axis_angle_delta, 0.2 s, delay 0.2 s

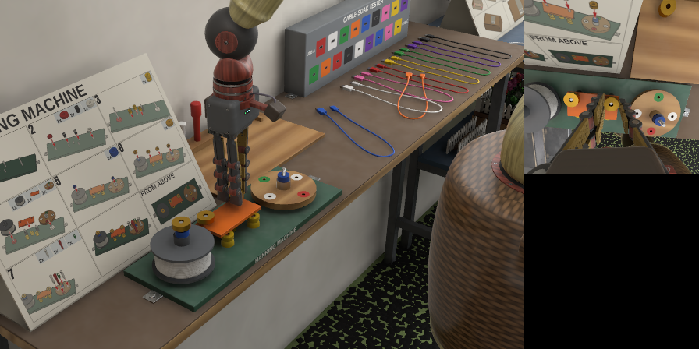R 496 222 72, -1 0 -100, 9 -100 0, 27. Base. Camera -178 1136 761, 48 -71 -51, -83 -56 0

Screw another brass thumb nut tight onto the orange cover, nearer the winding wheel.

position: 0.0 0.0 0.0; rotation: -0.02 0.00 -1.00 52.2; gripper: 0.0
base: 0.0 0.0 0.0
